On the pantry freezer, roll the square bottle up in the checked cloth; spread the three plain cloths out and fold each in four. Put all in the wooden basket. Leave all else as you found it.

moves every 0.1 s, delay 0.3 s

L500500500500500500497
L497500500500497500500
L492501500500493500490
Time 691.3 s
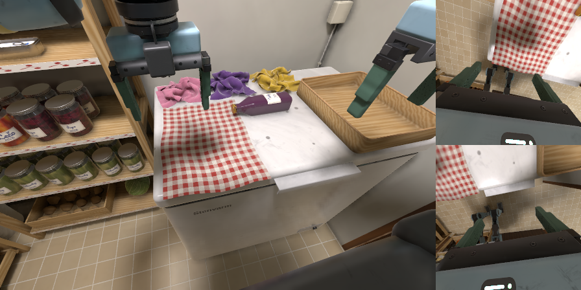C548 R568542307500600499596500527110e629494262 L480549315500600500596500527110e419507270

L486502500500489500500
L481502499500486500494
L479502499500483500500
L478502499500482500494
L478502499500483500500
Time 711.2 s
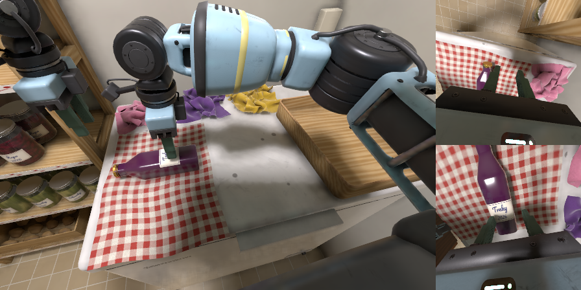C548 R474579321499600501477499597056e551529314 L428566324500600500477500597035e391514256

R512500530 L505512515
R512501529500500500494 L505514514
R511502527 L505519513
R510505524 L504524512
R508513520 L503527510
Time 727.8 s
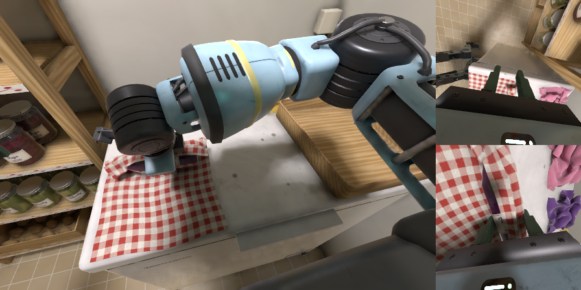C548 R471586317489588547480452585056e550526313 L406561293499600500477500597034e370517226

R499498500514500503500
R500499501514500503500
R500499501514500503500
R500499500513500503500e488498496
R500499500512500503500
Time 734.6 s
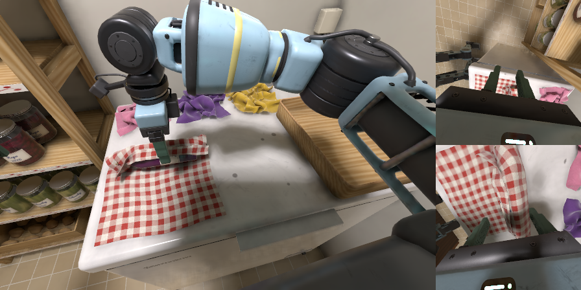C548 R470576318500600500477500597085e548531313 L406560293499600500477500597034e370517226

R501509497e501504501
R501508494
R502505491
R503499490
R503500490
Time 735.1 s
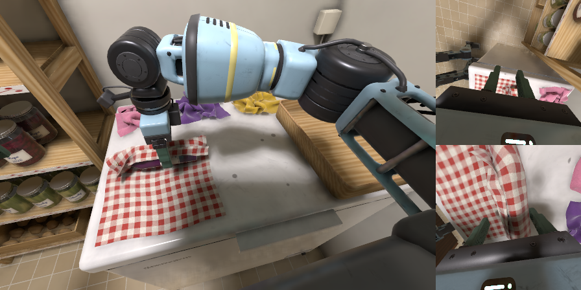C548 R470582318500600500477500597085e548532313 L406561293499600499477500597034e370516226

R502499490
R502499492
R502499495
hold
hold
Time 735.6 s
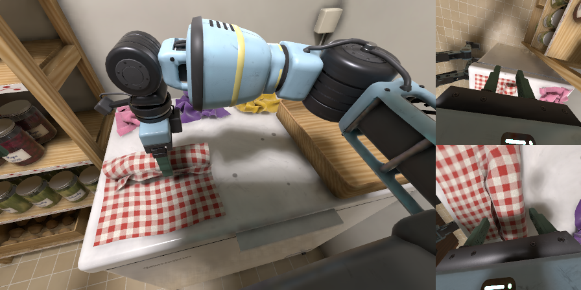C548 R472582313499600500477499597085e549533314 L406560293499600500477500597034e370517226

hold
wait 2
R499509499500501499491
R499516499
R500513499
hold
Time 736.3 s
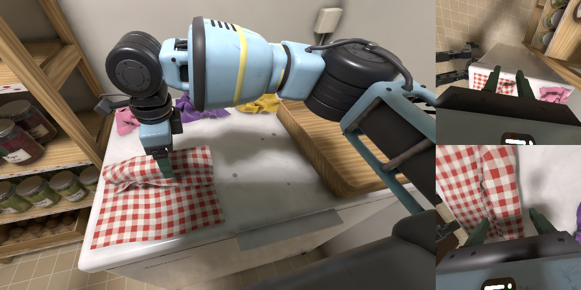C548 R472582312500600500477500597085e550533314 L406560293499600500477500597034e370517226

hold
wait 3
R500500501499499500460
R500500501499499501460
R500500501500500501460
R500500500500500500460
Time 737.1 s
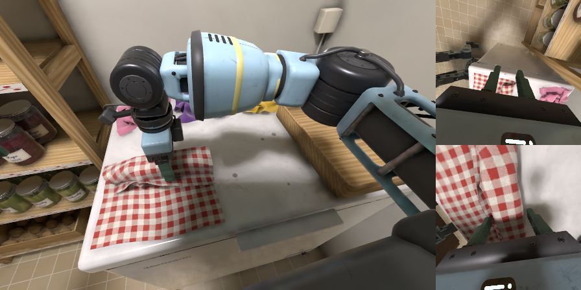C548 R472586311500600500478500598076e549536314 L406560293499600500477500597034e370517226

R500500500500500500490
R500500500500500500490
R500500500500500500490
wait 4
R500499501504500500500
R500499502509500501500
R499498503512500502500
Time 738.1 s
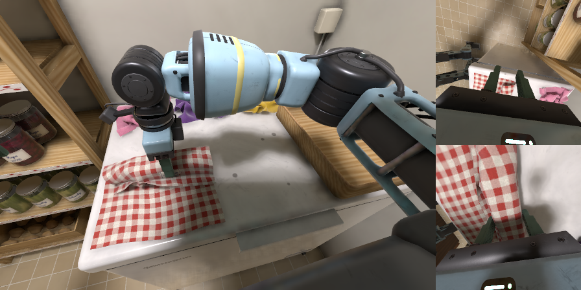C548 R472586312500600499477501597057e550536314 L406560293499600500477500597034e370517226

R499497504513500503500e505490500
R499497504515500503500e503487499
R499497503516500504500
R499497503516500504500
R500498503515500503500
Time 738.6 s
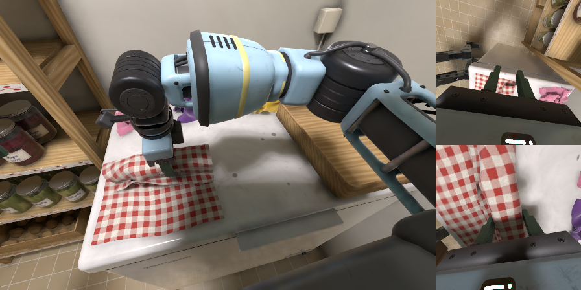C548 R472586313497599513477487596057e551533314 L406560293499600500477500597034e370517226

R499498503515500503500
R499498503515500503500
R499498503516500503500
R499498503516501504500
R499498502516501504500e493495499
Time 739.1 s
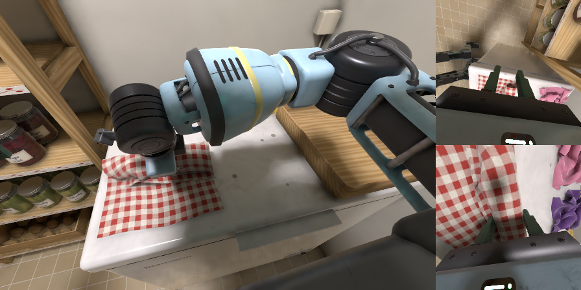C548 R471587315490590543479456587057e551531314 L406562293499600500477500597034e370517227

R500499502516500503500
R500499502516500503500
R499499503515500504500
R499500503515500503500
R500499502515500503500e487498496
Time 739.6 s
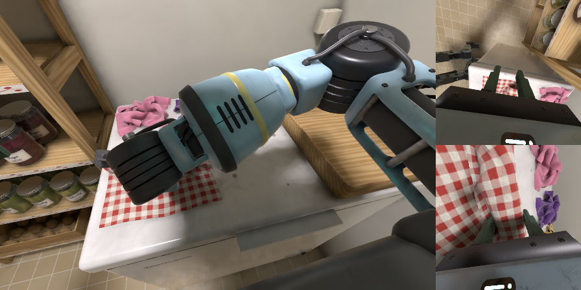C548 R471586316484572567483431570057e547528313 L406561293499600500477500597034e370517226

R500499502513500503500
R500500502511501502500
R500499501507501502500
R500499500503500501500
hold
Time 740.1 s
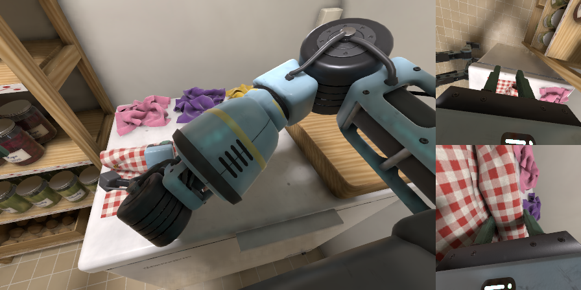C548 R471585318480551584488414549057e542527311 L406560293499600500477500597034e370517226

hold
hold
hold
R500500500500500500510
R500500500500500500505
hold
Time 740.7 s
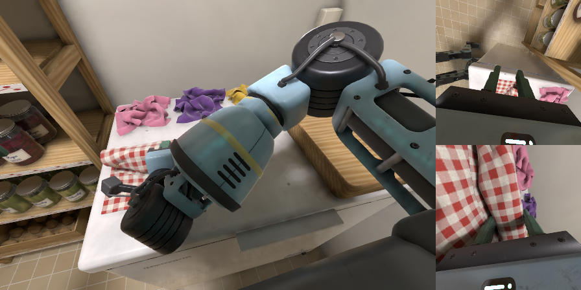C548 R470586318480545587489411544057e540528310 L406560293499600500477500597034e370517226

hold
R500501500
hold
R501500497
R502500493
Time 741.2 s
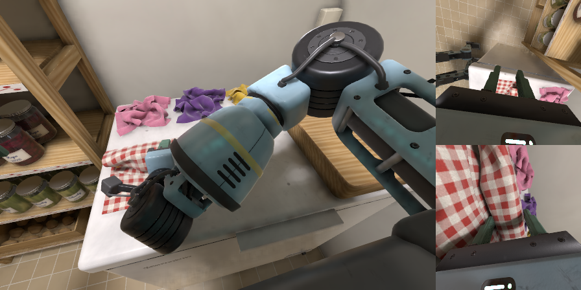C548 R470586318480546587489411544063e540528310 L406560293499600500477500597034e370517226

R502500490
R502500489
R503500488
R503501487500500500503e494499498
R503499486e490493496
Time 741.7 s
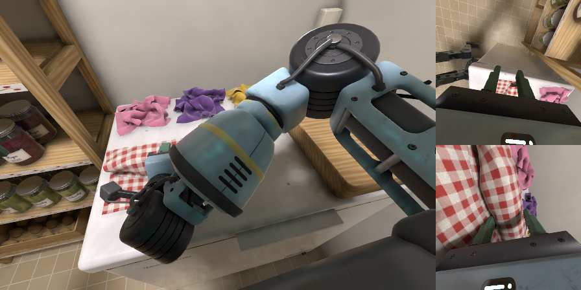C548 R471586316480545587489411544062e539529310 L406560293499600500477500597034e370517226

R502496486499500500511e490484493
R502491488494500499500e499476495
R502488489487500497508e507474496
R502484493484500497500e516480500
R501485496484500497500e519488503
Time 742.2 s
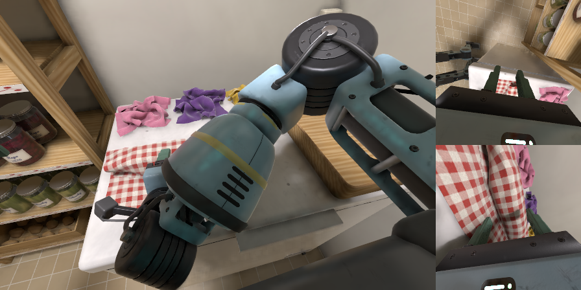C548 R473585308480547586489412546074e535526308 L406560293499600500477500597034e370516226

R500489499484500497500e519494504
R500491501485500497500
R500492502485500497500
R499492504484500497500
R499492506484500497500
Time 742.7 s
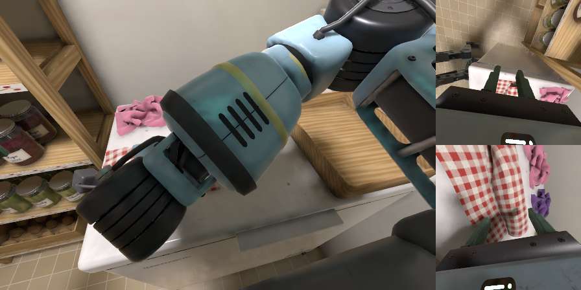C548 R473578305483569571484427567082e543516309 L406560293499600500477500597034e370517226

R499494507485499497503
R499496507485499497500
R499498506485500497500
R499500507485500496500
R498503508484500496500
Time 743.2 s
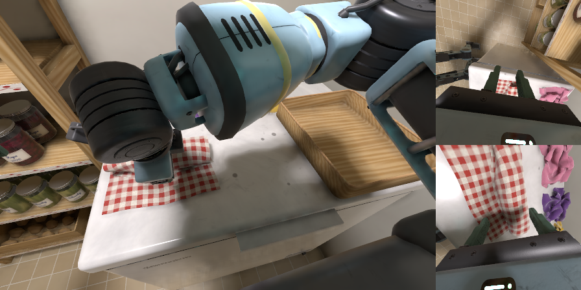C548 R473574307489587548480451585085e551517311 L406560293499600500477500597034e370517226

R498505509484500497500
R498507509485500497500e496508501
R497508510485500497500e495510501
R497509509486500497500
R499507505492500498500
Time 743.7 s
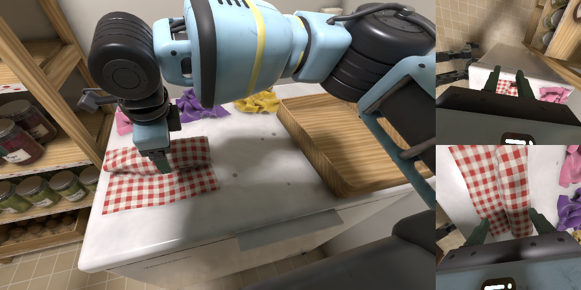C548 R472575312496599516478483596085e552523312 L406560293499600500477500597034e370516226

R500504501
R500500500500500500500
hold
hold
R499500503
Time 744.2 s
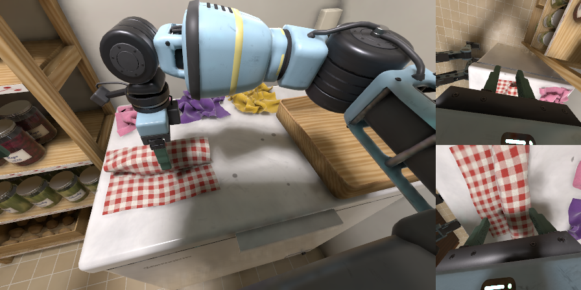C548 R471578315500600500477500597085e549528313 L406561293499600500477500597034e370517226

R498500507
R498502509
R498505509
R498508506
R499510502
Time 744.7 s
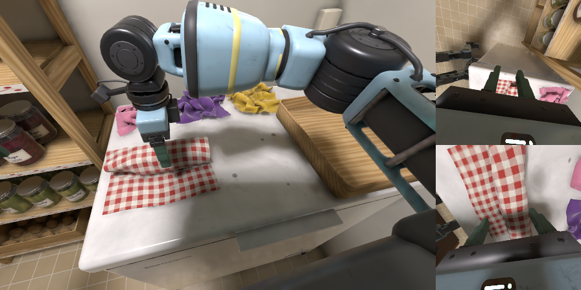C548 R470578317500600500477500597085e548528313 L406561293499600500477500597034e370517226

R501508497
R502505493
R503502490
R503500489
R503499489
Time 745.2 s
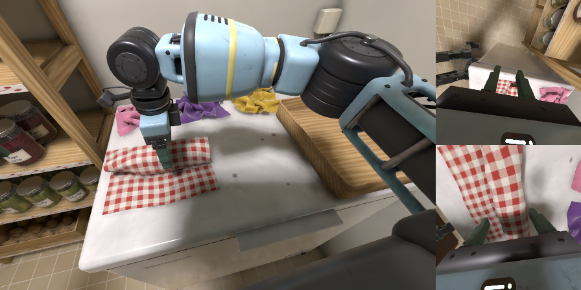C548 R470582318500600500477500597085e548531313 L406561293499600500477500597034e370517226

R503499489
R502499491
R501500494e501497500
Re500495500
Le500498499
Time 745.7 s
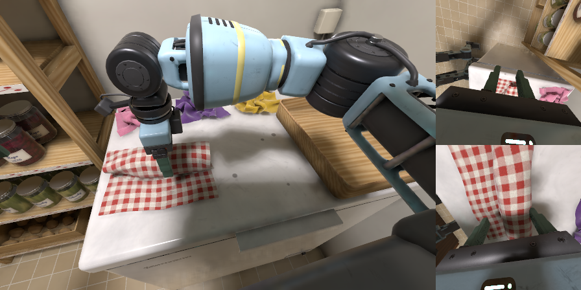C548 R472582312500600501477499597085e550531314 L406561293499600500477500597034e370517226

R500500499e499502500
Re498502500
hold
hold
hold
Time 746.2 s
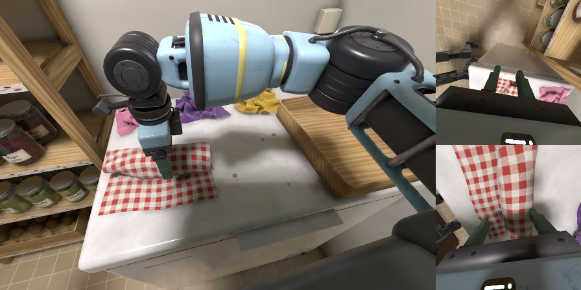C548 R472582311500600500477500597085e550529313 L406560293499600500477500597034e370516226

hold
R500500503500501500500
R499500506500502500503
R499500510499504500500
R499501511499506500500
R499505509500505500500
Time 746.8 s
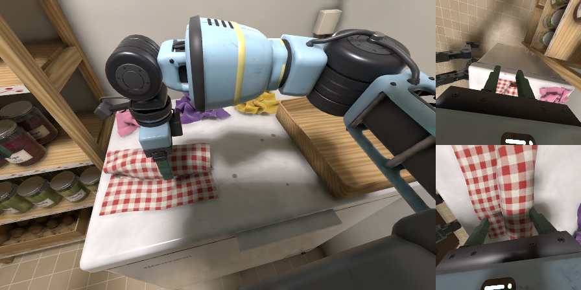C548 R472583312500600500477500597085e550530314 L406561293499600500477500597034e370517227

R499509505500503500500
R500510502
R500510501
R500508500
R500506500
